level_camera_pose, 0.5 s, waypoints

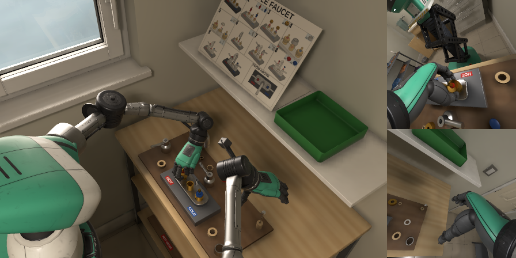R 200 909 597, 0 100 0, 95 0 31, 96, tips 15 -12 123, 21 106 124, 4 106 125, -13 107 122, -28 104 102. L -19 1146 863, 0 100 1, 56 0 83, 30, tips 16 -24 124, 24 -70 125, 6 -69 125, -11 -43 56, -22 -41 51. Base. Camera 1237, 1 73 69, 100 -2 0
R550727399500600500595500531096t500500500i500500500m500500500r500500500l500500500 L495787466500600501556500583030t500500500i500500500m500500500r500500500l500500500 B500500500

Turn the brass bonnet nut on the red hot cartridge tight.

L495787466499600500519500598037t500504500i500496500m500496500
